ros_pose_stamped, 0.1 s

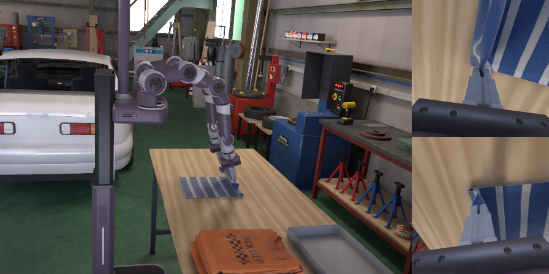R 506 -114 929, 29 5 -96, -96 1 -29, 3. L 507 129 929, 29 -4 -96, -96 0 -29, 4. Base. Camera -103 -1874 1654, 24 93 -27, 97 -22 7
right_pose: {position: {x: 0.5059, y: -0.1135, z: 0.9293}, orientation: {x: -0.698, y: 0.701, z: -0.086, w: 0.123}}
right_gripper: {position: 0.0026}
left_pose: {position: {x: 0.5072, y: 0.1288, z: 0.9294}, orientation: {x: -0.696, y: 0.702, z: -0.118, w: 0.093}}
left_gripper: {position: 0.0041}
base: {forward: 0.0000, left: 0.0000, turn_left: 0.000}

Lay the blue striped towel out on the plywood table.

right_pose: {position: {x: 0.4878, y: -0.1146, z: 0.9163}, orientation: {x: -0.696, y: 0.699, z: -0.092, w: 0.133}}
right_gripper: {position: 0.0002}
left_pose: {position: {x: 0.4897, y: 0.1287, z: 0.9163}, orientation: {x: -0.695, y: 0.701, z: -0.126, w: 0.098}}
left_gripper: {position: 0.0026}
base: {forward: 0.0001, left: 0.0000, turn_left: 0.000}
